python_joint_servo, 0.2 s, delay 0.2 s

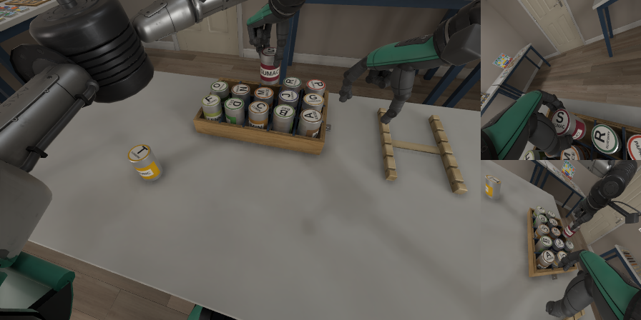R joints 107 53 -91 106 95 -56 0, 534 -98 975, 2 0 -100, 60 80 2, 71, tips 15 4 125, 24 90 126, 7 90 126, -10 40 66, -21 39 60. L joints 102 14 -84 59 51 -94 84, 690 122 972, 0 1 -100, -73 -68 -1, 43, tips 15 -16 124, 24 -74 126, 6 -74 125, -10 -42 56, -22 -42 51. Torso joints 204. Base. Head 17 43. Camera 152 24 1244, 57 21 -79, 29 -96 -5
right.servo_j([1.875, 0.917, -1.585, 1.842, 1.651, -0.974, 0.005])
right.gripper.move(0.071)
right.move_thumb(0.015, 0.004, 0.125)
right.move_index(0.024, 0.090, 0.126)
right.move_middle(0.007, 0.090, 0.126)
right.move_ring(-0.010, 0.040, 0.066)
right.move_little(-0.021, 0.039, 0.060)
left.servo_j([1.778, 0.252, -1.471, 1.025, 0.888, -1.637, 1.464])
left.gripper.move(0.043)
left.move_thumb(0.015, -0.016, 0.124)
left.move_index(0.024, -0.074, 0.126)
left.move_middle(0.006, -0.074, 0.125)
left.move_ring(-0.010, -0.042, 0.056)
left.move_little(-0.022, -0.042, 0.051)
torso.move(0.204)
base.move(0.000, 0.000, 0.000)
head.move(0.298, 0.751)

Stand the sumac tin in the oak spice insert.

right.servo_j([1.876, 0.918, -1.585, 1.843, 1.651, -0.974, 0.005])
right.move_index(0.024, 0.089, 0.126)
right.move_middle(0.007, 0.089, 0.126)
right.move_ring(-0.010, 0.040, 0.065)
right.move_little(-0.022, 0.040, 0.059)
left.servo_j([1.686, 0.261, -1.527, 1.038, 0.856, -1.555, 1.531])
left.gripper.move(0.028)
left.move_thumb(0.016, -0.030, 0.122)
left.move_index(0.023, -0.067, 0.124)
left.move_middle(0.006, -0.068, 0.123)
left.move_little(-0.021, -0.042, 0.051)
head.move(0.296, 0.748)
